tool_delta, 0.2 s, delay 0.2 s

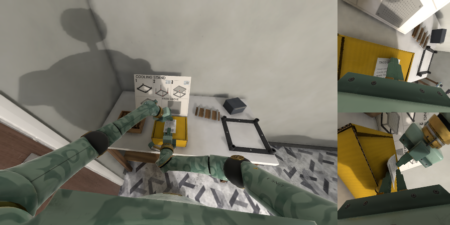R 2 592 370, 8 26 96, 2 -97 26, 14. L 14 594 466, 57 78 25, 82 -57 -7, 0. Base. Head 6 49. Camera 702, 0 75 66, 100 0 0

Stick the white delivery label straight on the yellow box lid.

R499502481500500500501 L499498502501500500501 B500500500 E499500
